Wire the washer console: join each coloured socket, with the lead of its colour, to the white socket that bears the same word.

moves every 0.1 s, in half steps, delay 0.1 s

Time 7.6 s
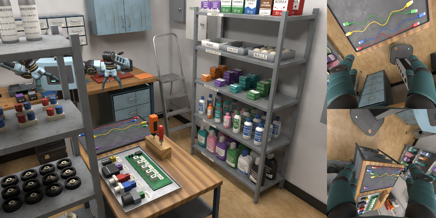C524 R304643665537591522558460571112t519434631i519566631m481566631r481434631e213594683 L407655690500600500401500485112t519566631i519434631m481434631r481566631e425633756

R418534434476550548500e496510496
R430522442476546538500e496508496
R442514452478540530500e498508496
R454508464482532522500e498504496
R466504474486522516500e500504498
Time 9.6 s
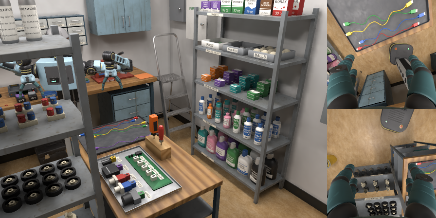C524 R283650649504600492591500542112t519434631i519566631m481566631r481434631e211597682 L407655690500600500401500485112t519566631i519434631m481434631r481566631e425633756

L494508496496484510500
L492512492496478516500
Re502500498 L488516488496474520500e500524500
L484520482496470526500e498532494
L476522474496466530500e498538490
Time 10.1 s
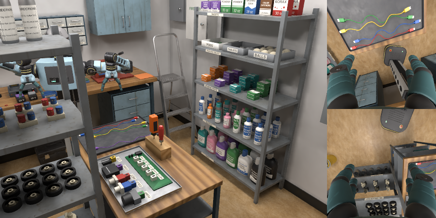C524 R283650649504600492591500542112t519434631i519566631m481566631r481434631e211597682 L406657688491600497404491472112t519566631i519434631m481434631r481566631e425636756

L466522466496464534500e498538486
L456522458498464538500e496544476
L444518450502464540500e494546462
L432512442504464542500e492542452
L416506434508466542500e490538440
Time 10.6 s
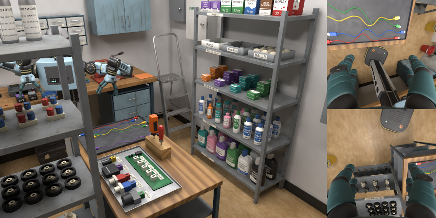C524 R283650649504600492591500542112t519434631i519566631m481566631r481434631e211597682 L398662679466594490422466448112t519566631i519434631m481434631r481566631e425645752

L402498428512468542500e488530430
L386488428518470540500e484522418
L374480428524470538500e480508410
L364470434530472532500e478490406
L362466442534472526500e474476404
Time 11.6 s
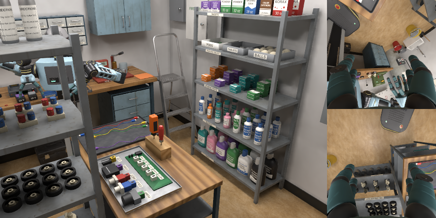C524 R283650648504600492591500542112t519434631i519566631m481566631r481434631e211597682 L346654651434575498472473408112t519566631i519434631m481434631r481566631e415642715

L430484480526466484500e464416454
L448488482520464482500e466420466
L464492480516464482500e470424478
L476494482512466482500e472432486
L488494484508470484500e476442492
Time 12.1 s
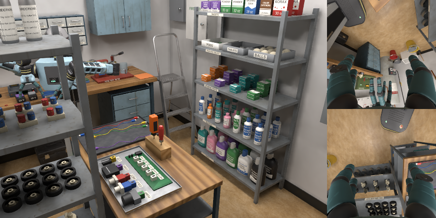C524 R283650648504600492591500542112t519434631i519566631m481566631r481434631e211597682 L331652646444583498496495400112t519566631i519434631m481434631r481566631e408624705

L494494486506474488500e480454496
L498494490504480490500e484464498
L500496494502488494500e490478498
L500498498500494496500
hold
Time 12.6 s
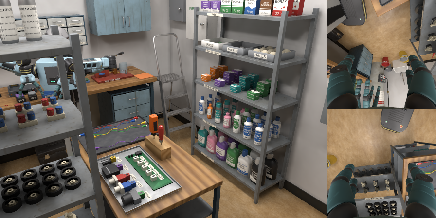C524 R283650648504600492591500542112t519434631i519566631m481566631r481434631e211597683 L330651642453588493514500401112t519566631i519434631m481434631r481566631e404614705

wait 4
L500498504
hold
hold
L498498504
hold
hold
R494504502t500503500i500497500m500497500r500503500 L494498500t500497500i500504500m500504500r500496500
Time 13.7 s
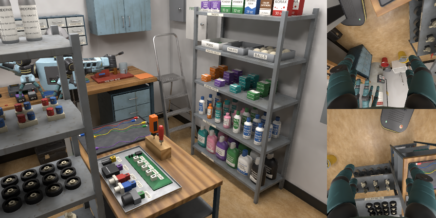C524 R283650648504600492591500542112t519434631i519566631m481566631r481434631e210597682 L330651642454588493515500401112t519566631i519434631m481434631r481566631e404613705

R488508500498500500500t500512500i500488500m500488500r500512500 L488498496t500488500i500512500m500512500r500488500
R484512500t500512500 L482498492t500488500i500512500m500512500r500488500
R484510500t500511500i500489500m500489500r500511500 L480500492t500489500i500511500m500511500r500489500
R488506500t500511500i500489500m500489500r500511500 L486500496t500489500i500511500m500511500r500489500
Rt500511500i500489500m500489500r500511500 Lt500489500i500511500m500511500r500489500
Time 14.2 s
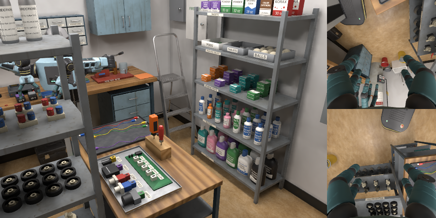C524 R281652648504600492591500542092t519446631i519554631m481554631r481445631e208598683 L327651641454588493515500401092t519554631i519446631m481446631r481554631e402613703

Rt500511500i500489500m500489500r500511500 L500498502t500489500i500511500m500511500r500489500
R502500504t500511500i500489500m500489500r500511500 Lt500489500i500511500m500511500r500489500
Rt500511500i500489500m500489500r500511500 Lt500489500i500511500m500511500r500489500
Rt500511500i500489500m500489500r500511500 Lt500489500i500511500m500511500r500489500
Rt500512500i500489500m500489500r500511500 Lt500495500i500511500m500511500r500489500
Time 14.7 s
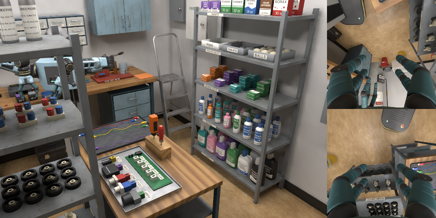C524 R280652648504600492591500542063t519461631i519541632m481541632r481459632e208598683 L327650641454588493515500401063t519539631i519459631m481459631r481541631e401613702

Rt500512500i500488500m500488500r500512500 Lt500495500i500505500m500505500r500495500
Rt500506499i500488499m500488499r500512499 Lt500498499i500503499m500503499r500497499
Rt500505499i500494499m500494499r500506499 Lt500484496i500521494m500521494r500479494 B500502500
Ri500496499m500496499r500504499 Lt500496499i500507499m500507499r500493499 B498508499
Rt500514496i500481494m500481494r500519494 Lt500501501i500499501m500499501r500501501 B497516497
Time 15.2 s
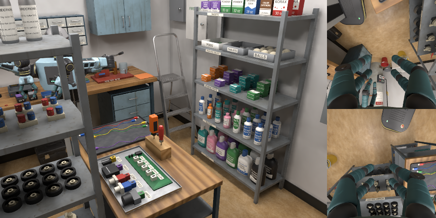C524 R280652648504600492591500542031t519477631i519524631m481524631r481476631e208598683 L327650641454588493515500401038t519527630i519473631m481473631r481527631e402613702

Rt500502500i500496499m500496499r500504499 B495524496
Rt500515494i500476490m500476490r500524490 Lt500504501 B494531495
Rt500494502i500507502m500507502r500493502 Li500497500m500497500r500503500 B492537494
Ri500508503m500508503r500492503 B491544492
B490549492
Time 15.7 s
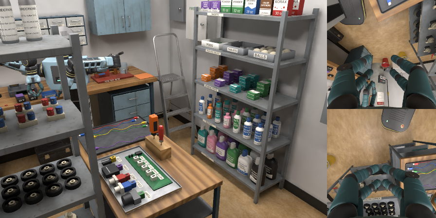C524 R290652652504600492591500540004t519488628i519509626m481509626r481491626e220598689 L336650644454588493514500401039t519528631i519473631m481473631r481527631e414613706

B490554491
B489559490
B488563489
B487565489
B487567489
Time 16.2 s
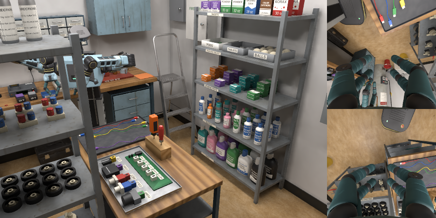C524 R313652662504600492593500537025t519479631i519520631m481520631r481480631e246598702 L359650653454589495511500401040t519528631i519472631m481472631r481528631e441613712

B487569489
B487569489
B487568489
B487567489
B487565489
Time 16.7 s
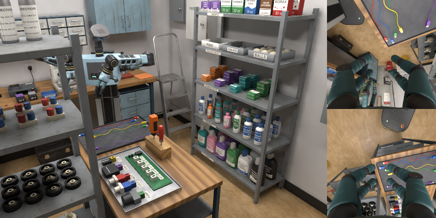C524 R345652674503600491594500533025t519479631i519520631m481520631r481479631e279598717 L391650662453588497507500400040t519528631i519472631m481472631r481528631e474613718

B488562489
B489558490
B490553491
B490548492
B491542493
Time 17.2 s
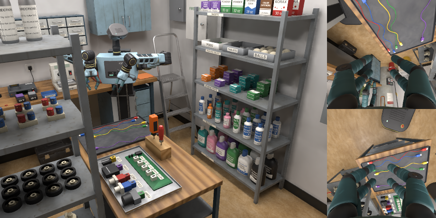C524 R377652684502600491596500529025t519479631i519521631m481521631r481479631e309598728 L422650671453588499502500400040t519528631i519472631m481472631r481528631e503613722

B493536494
B495529495
B496522496
L496500500500500500500 B497515498
B498507499
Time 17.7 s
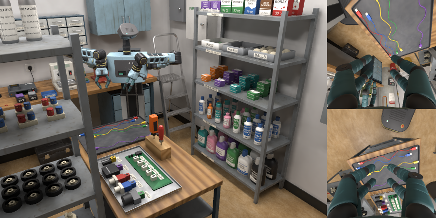C524 R393652689502600491596500527025t519479631i519521631m481521631r481479631e326598734 L437650674453588500500500400040t519528631i519472631m481472631r481528631e520613724

B500503498
B500505494
B501511489
B501517484
B501522480
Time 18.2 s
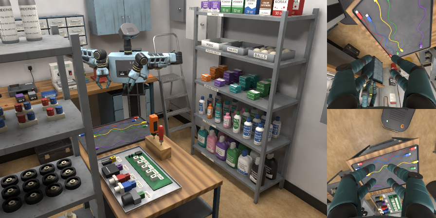C524 R393652690503600491597500525025t519479631i519521631m481521631r481479631e329598737 L437651674453588501498500400040t519528631i519472631m481472631r481528631e523613722

B501528475
B503533469
B503537464
B503541461
B504545457
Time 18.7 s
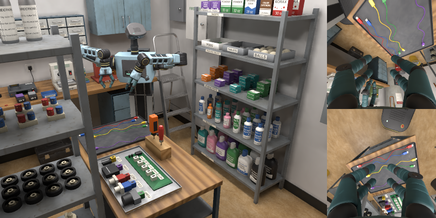C524 R399652692501600491599500515025t519479631i519521631m481521631r481479631e339598745 L442650672453588506488500401040t519528631i519472631m481472631r481528631e530613711

B505549453
B505553449
B505557446
B506560443
B507562441
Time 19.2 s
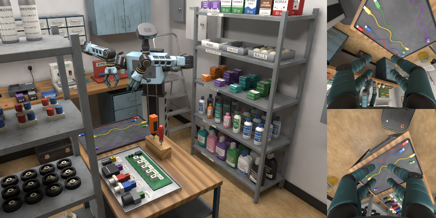C524 R407652695500600491600500497025t519479631i519521631m481521631r481479631e358598758 L446650668455588514470500404040t519528631i519472631m481472631r481528631e540613691

B507565438
B507567436
B507568435
B508569434
B508570433
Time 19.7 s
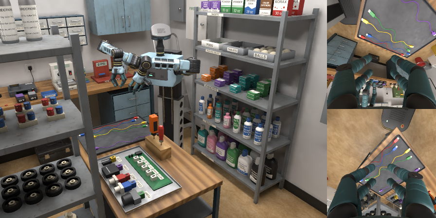C524 R418652696498600491597500477025t519479631i519521631m481521631r481479631e386598769 L450651662459588523451500413040t519528631i519472631m481472631r481528631e547613661

B508571432
B507570433
B507570433
B508569434
B508568435
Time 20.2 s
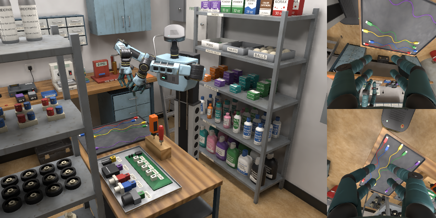C524 R431652695496600492588500453025t519479631i519521631m481521631r481479631e418598773 L454651653466588532431500428040t519528631i519472631m481472631r481528631e547613628

B507566437
L500500502 B506564439
B506561441
B506559444
B506556447
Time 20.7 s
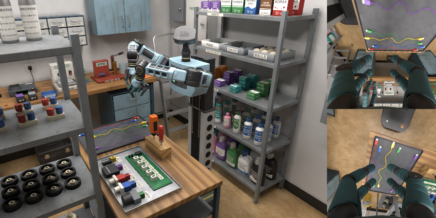C524 R444652690494600493573500432025t519479631i519521631m481521631r481479631e448598770 L455651644476588540415500448040t519528631i519472631m481472631r481528631e540613599

B505552450
B504548454
B504544458
B503540462
B503536466
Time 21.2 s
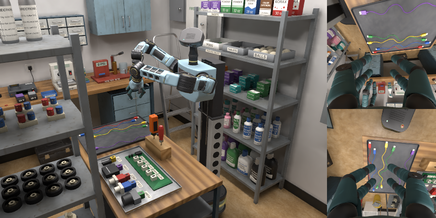C524 R451652684493600495560500420025t519479631i519521631m481521631r481479631e470598763 L454651637483588544407500464040t519528631i519472631m481472631r481528631e529613578

B502531470
B502525475
B501520481
B501515486
B501510491
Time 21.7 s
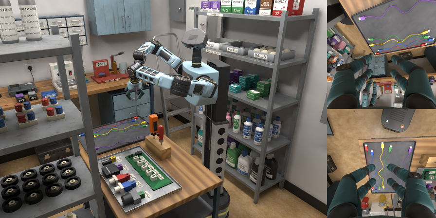C524 R455652681492600496551500414025t519479631i519521631m481521631r481479631e482598757 L453651634488588546403500474040t519528631i519472631m481472631r481528631e522613567

B500505495
hold
hold
hold
hold
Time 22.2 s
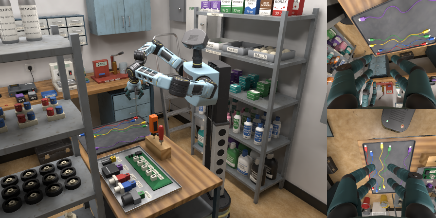C524 R456652681492600496549500413025t519479631i519521631m481521631r481479631e484598756 L452651634489588546403500476040t519528631i519472631m481472631r481528631e520613565

hold
R502514498 L502500496t500504500i500496500m500496500r500504500
R502534498 L504500494
R502564500500498500500 L504500492
R502588498 L504500494
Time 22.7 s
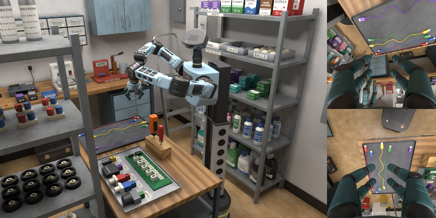C524 R456655680492600496549500413025t519479631i519521631m481521631r481479631e484599756 L452651633489588546403500476045t519531631i519470631m481470631r481530631e521613564

R502608498500496500500 L504500496
R502618496
R502624496500496500500
R502622496e472540480 L502498500
R502616496498496500500e474538476
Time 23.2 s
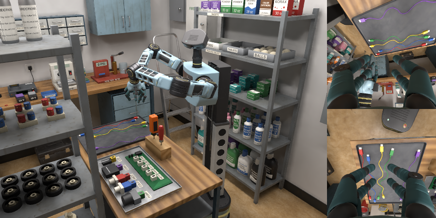C524 R455676680492600496551500414025t519479631i519521631m481521631r481479631e478606754 L453651632489588546403500476048t519532631i519468631m481468631r481532631e521613564

R502608498e476536476
R502590500
R502570500
R502546500
R502528500
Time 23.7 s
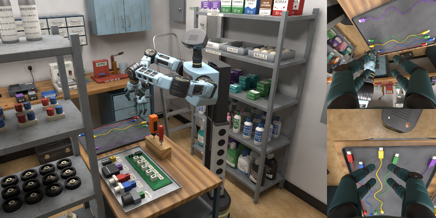C524 R455702679493600495553500415025t519479631i519521631m481521631r481479631e473614749 L453651632489588546403500476048t519532631i519468631m481468631r481532631e521613564

R502512500
hold
hold
hold
R502512502
R502526502
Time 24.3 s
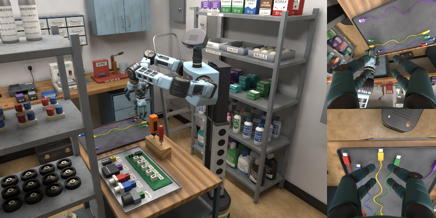C524 R455705679493600495553500415025t519479631i519521631m481521631r481479631e473616749 L453651632489588546403500476048t519532631i519468631m481468631r481532631e521613564

R502546502
R502556502500502500500e488544492
R504558502e488550492
R504550502
R502534502
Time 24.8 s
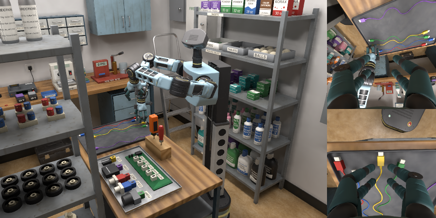C524 R455715679493600496552500415025t519479631i519521631m481521631r481479631e471622747 L453651632489588546403500476048t519532631i519468631m481468631r481532631e521613564

R502522500500500502500
hold
hold
Rt500504500i500496500m500495500r500505500
hold
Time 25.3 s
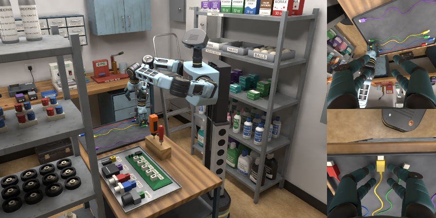C524 R456720679492600496552500415025t519479631i519520631m481521631r481479631e470625746 L453651632489588546403500476048t519532631i519468631m481468631r481532631e521613564

hold
Rt500504500i500496500m500495500r500505500
Rt500504500i500496500m500495500r500505500
Rt500504500i500496500m500495500
Rt500504500i500496500m500495500r500505500
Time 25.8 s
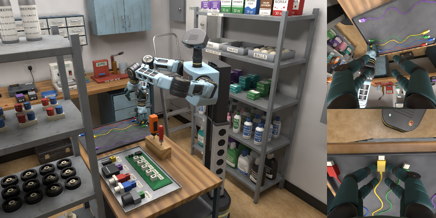C524 R455720679493600496552500415018t519483631i519517631m481515631r481485631e470625746 L453651632489588546403500476048t519532631i519468631m481468631r481532631e521613564

Rt500499500i500501500m500495500r500505500
Rt500499500m500495500r500505500
Rm500495500r500505500
Rm500498500r500503500
Rt500504499i500494498m500495497r500505497
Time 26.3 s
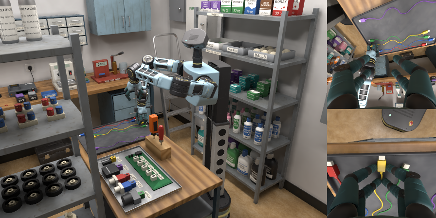C524 R455720679493600496552500415015t519485631i519516631m481507631r481492631e470625746 L453651632489588546403500476048t519532631i519468631m481468631r481532631e521613564

Rt500508497i500487496m500489494r500511494
Rt500511496i500483494m500485492r500515492
R502498500
R502490500498498500500
R502472502498492502500
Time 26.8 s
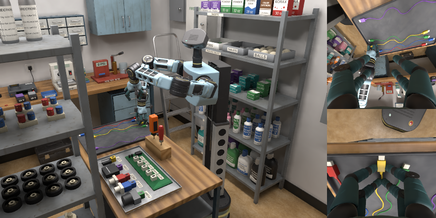C524 R455720679493600496552500415012t519486630i519514630m481506630r481494630e470625746 L453651632489588546403500476048t519532631i519468631m481468631r481532631e521613564

R502448502496486502500
R502424502494480502500
R500404502492472504500
R498390504490466504500
R498380504490462504500e532460546
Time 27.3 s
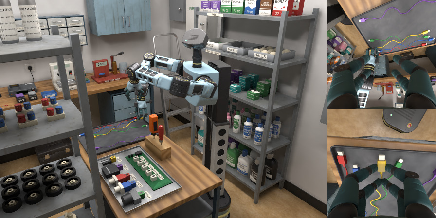C524 R455710679492599492560498420012t519486630i519514630m481506630r481494630e473620752 L453651632489588546403500476048t519532631i519468631m481468631r481532631e521613564

R496374504490462504500
R496372504490460504500
R498372506490460504500
R496372506490458504500
R496370506490458504500 L502506502502500500500
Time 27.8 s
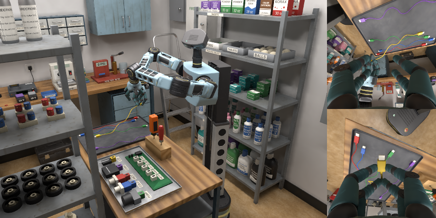C524 R454683680492598482581495441012t519486630i519514630m481506630r481494630e480613763 L453651632489588546403500476048t519532631i519468631m481468631r481532631e521613564

R496370504490458504500e520478514 L502518504506500502500
R496372504488460504500e516476506 L502538506512500504500
R494374502488460504500e512476498 L502562508518500506500
R488376498488460504500 L502582512524500506500
R482382494490458504500 L502594514530500506500
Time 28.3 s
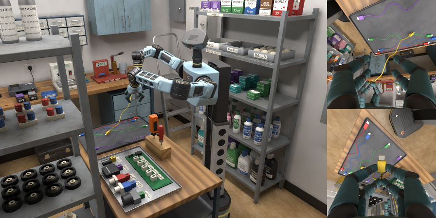C524 R453651681497595470596495473012t519486630i519514630m481506630r481494630e485608767 L452657633487585551403500476048t519532631i519468631m481468631r481532631e522617562

R476386488490458504500 L500596518532500508500
R468392484488458506500 L500592520530500508500
R466398482488458506500 L498580528524500506500
R466404482488460506500 L496562536516498504500
R472418484490466504500 L492546544
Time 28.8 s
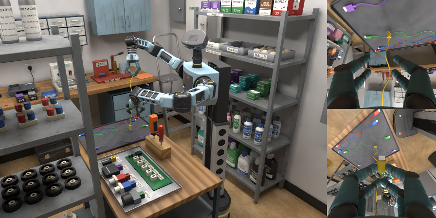C524 R448628679504593463600497502012t519486630i519514630m481506630r481494630e483603759 L452675637484572567403500476048t519532631i519468631m481468631r481532631e524632558

R478438488492474502500 L492532548504500502500
R486462492496484502500 L492522544
L496514534
L498508520
R504498500 L502502510
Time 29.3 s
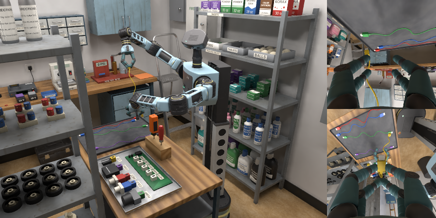C524 R442613676510591459597500524012t519486630i519514630m481506630r481494630e480600749 L449685648483568571403500476048t519532631i519468631m481468631r481532631e519636562

L502500504
hold
hold
hold
hold
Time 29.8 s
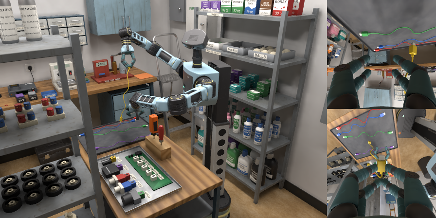C524 R442613676510591459597500524012t519486630i519514630m481506630r481494630e480600749 L449685649482568571403500476048t519532631i519468631m481468631r481532631e518637562

hold
hold
R504500498
hold
hold
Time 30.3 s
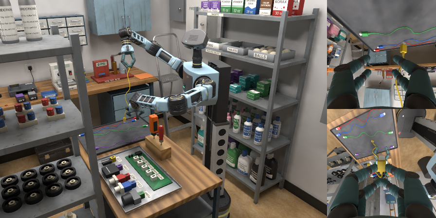C524 R442613675510591459597500524012t519486630i519514630m481506630r481494630e480600749 L449685649482568571403500476048t519532631i519468631m481468631r481532631e518637562

hold
hold
hold
hold
hold
